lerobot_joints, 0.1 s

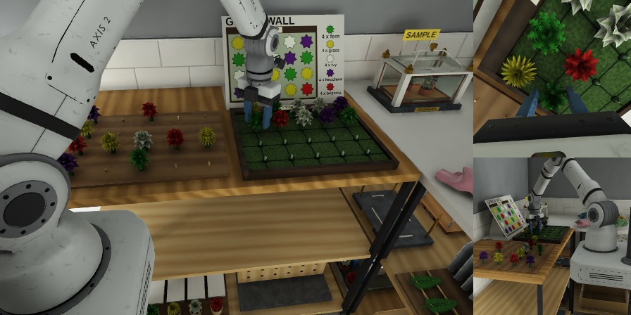R joints 39 44 92 -1 43 5, 520 -370 59, 0 -2 -100, -68 -74 1, 52. Torso joints 512. Base. Camera -199 -246 499, 78 -7 -62, -8 -100 2
{"j1.pos": 38.5, "j2.pos": 43.9, "j3.pos": 92.4, "j4.pos": -1.1, "j5.pos": 43.2, "j6.pos": 4.9, "grip.pos": 47, "t1.pos": 512.1, "forward.pos": 0.0, "left.pos": 0.0, "turn_left.pos": 0.0}

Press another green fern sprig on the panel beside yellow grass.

{"j1.pos": 38.8, "j2.pos": 43.8, "j3.pos": 92.1, "j4.pos": 0.0, "j5.pos": 43.7, "j6.pos": 3.9, "grip.pos": 62, "t1.pos": 512.4, "forward.pos": 0.0, "left.pos": 0.0, "turn_left.pos": 0.0}
